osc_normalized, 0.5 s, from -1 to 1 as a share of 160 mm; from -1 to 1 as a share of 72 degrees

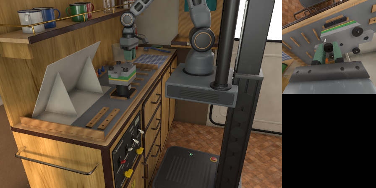R 397 94 1007, 0 1 -100, 8 100 1, 24. Base. Camera -80 1121 1341, 34 -83 -44, -93 -37 -2

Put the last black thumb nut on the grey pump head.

[-0.012, -0.041, 0.004, -0.004, -0.001, 0.013, 0.63, 0.000, 0.000, 0.000]
